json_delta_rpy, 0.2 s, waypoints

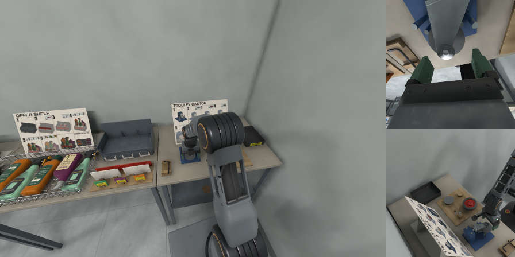R 507 7 907, 0 0 -100, -22 -98 0, 82. Base. Camera 22 141 1527, 74 -23 -63, -30 -96 0

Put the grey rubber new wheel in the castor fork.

{"arm": {"position": {"x": -11.5, "y": 1.1, "z": 14.9}, "rotation": {"roll": -0.1, "pitch": 0.1, "yaw": 0.1}}, "base": {"forward": 0.2, "left": 0.0, "turn_left": 0.0}}
